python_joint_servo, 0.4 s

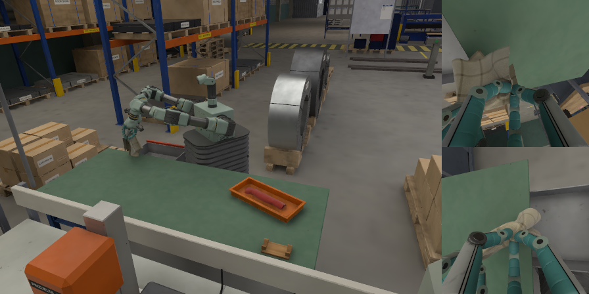R joints 118 40 -101 105 -130 113 25, 550 -244 1028, 37 -20 -91, -93 -4 -37, 3, tips 0 -13 144, 1 1 145, -14 5 144. L joints 111 -6 -94 61 -111 89 103, 605 -143 1029, 37 -20 -91, 49 87 1, 2, tips 0 0 145, 11 -10 144, -10 -7 143. Torso joints 266. Base. Camera 995 1748 1814, -46 -78 -43, -85 52 -3
right.servo_j([2.056, 0.703, -1.757, 1.834, -2.268, 1.966, 0.437])
right.gripper.move(0.003)
right.move_thumb(0.000, -0.013, 0.144)
right.move_index(0.001, 0.001, 0.145)
right.move_middle(-0.014, 0.005, 0.144)
left.servo_j([1.931, -0.101, -1.648, 1.071, -1.939, 1.551, 1.795])
left.gripper.move(0.002)
left.move_thumb(0.000, 0.000, 0.145)
left.move_index(0.011, -0.010, 0.144)
left.move_middle(-0.010, -0.007, 0.143)
torso.move(0.266)
base.move(0.000, 0.000, 0.000)

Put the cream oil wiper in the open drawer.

right.servo_j([2.057, 0.701, -1.758, 1.834, -2.268, 1.968, 0.437])
right.gripper.move(0.022)
right.move_thumb(0.000, 0.008, 0.131)
right.move_index(-0.027, -0.016, 0.117)
right.move_middle(0.016, -0.009, 0.123)
left.servo_j([1.932, -0.098, -1.648, 1.076, -1.940, 1.550, 1.798])
left.gripper.move(0.020)
left.move_thumb(0.000, -0.022, 0.128)
left.move_index(-0.015, 0.009, 0.123)
left.move_middle(0.013, 0.008, 0.124)
base.move(0.001, 0.002, -0.236)
